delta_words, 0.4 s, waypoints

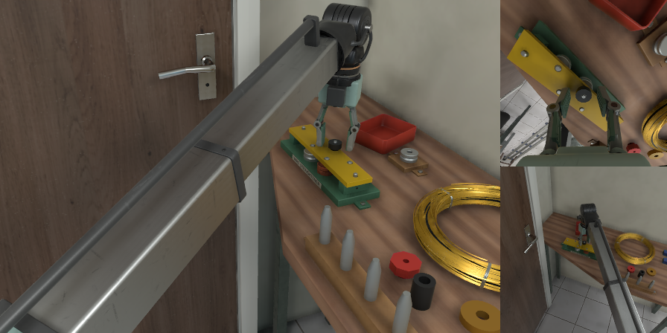R 169 455 896, 0 100 0, 94 0 -35, 46. Base. Camera 519, 0 50 87, 100 0 0

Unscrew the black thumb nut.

R down 2 close 40
